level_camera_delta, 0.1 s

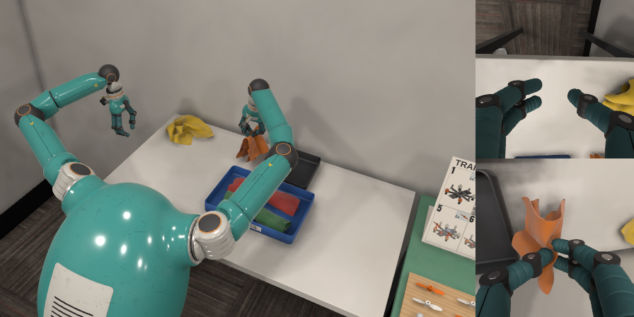R 98 1029 1405, -5 97 25, -89 -16 43, 0, tips 0 -11 143, 12 4 144, -12 4 145. L -369 1042 1414, 19 98 -2, 44 -6 90, 30, tips 0 24 146, 12 -23 147, -12 -23 147. Base. Camera 1163, 3 64 77, 100 -5 0

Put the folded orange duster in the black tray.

R511503499501499501500t500521489i500484492m500483491 L500500500500500500501t500500500i500500500m500500500 B500500500
